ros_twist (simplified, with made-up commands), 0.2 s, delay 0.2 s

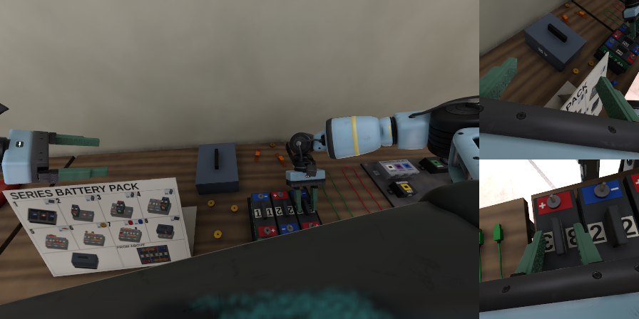R 298 -280 116, -71 9 -70, 13 99 0, 40. L 446 259 334, 36 -74 -57, -90 -43 0, 110. Base. Camera 122 -17 614, 64 -14 -75, -22 -98 0

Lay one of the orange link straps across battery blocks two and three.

right_twist: {linear: {x: 0.060, y: 0.010, z: 0.113}, angular: {x: 0.00, y: 0.01, z: -0.34}}
right_gripper: {position: 0.040}
left_twist: {linear: {x: 0.000, y: 0.000, z: 0.000}, angular: {x: 0.00, y: 0.00, z: 0.00}}
left_gripper: {position: 0.110}
cmd_vel: {linear: {x: 0.000, y: 0.000}, angular: {z: 0.00}}
